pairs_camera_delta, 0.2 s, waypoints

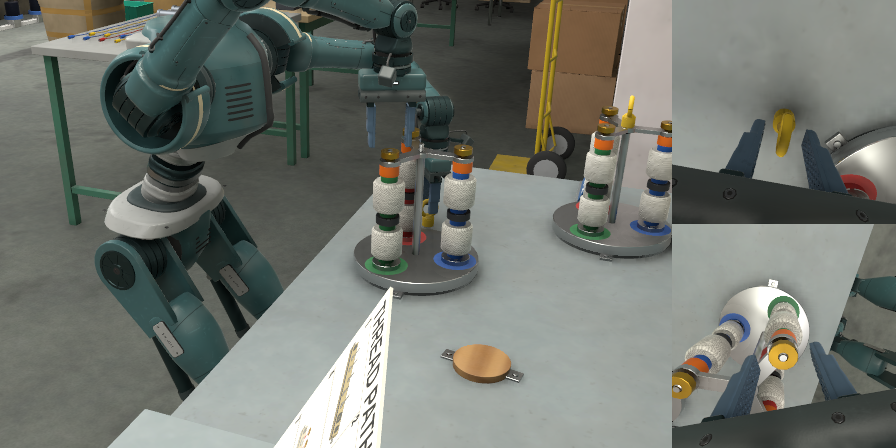R 95 -149 1339, 0 91 42, -100 2 -6, 53. L 204 -44 1663, -1 91 42, 21 41 -89, 40. Base. Camera 698, 0 -91 -41

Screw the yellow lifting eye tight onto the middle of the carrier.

R: position x=-14 y=-3 z=-33 rotation rx=+0.0 ry=-6.8 rz=-3.1 | L: position x=+0 y=+8 z=+2 rotation rx=+0.0 ry=+0.3 rz=-0.4 grip=-40 | base forward=+0 left=+0 turn_left=+0.0
